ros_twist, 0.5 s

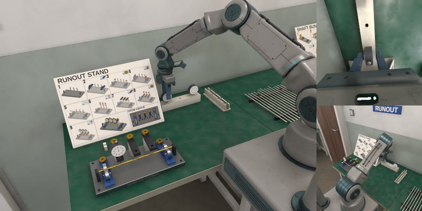R 672 191 81, 1 0 -100, -100 -1 -1, 36. Base. Camera -246 560 668, 79 -28 -55, -37 -93 -6

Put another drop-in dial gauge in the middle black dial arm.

twist: {linear: {x: 0.000, y: 0.000, z: -0.001}, angular: {x: 0.00, y: 0.00, z: 0.00}}
gripper: {position: 0.000}
cmd_vel: {linear: {x: 0.000, y: 0.000}, angular: {z: 0.000}}
